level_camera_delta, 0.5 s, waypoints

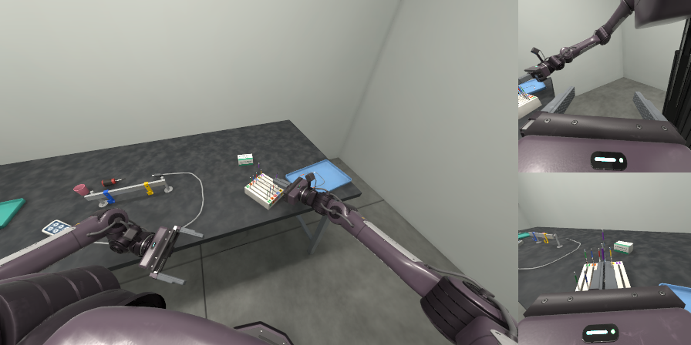R 74 523 506, -74 13 65, 66 0 75, 1. L -193 512 194, 97 7 -23, -24 23 -94, 110. Camera 631, 0 68 73, 100 0 0

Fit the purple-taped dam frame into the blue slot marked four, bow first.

R500506500499500500499 L500500500
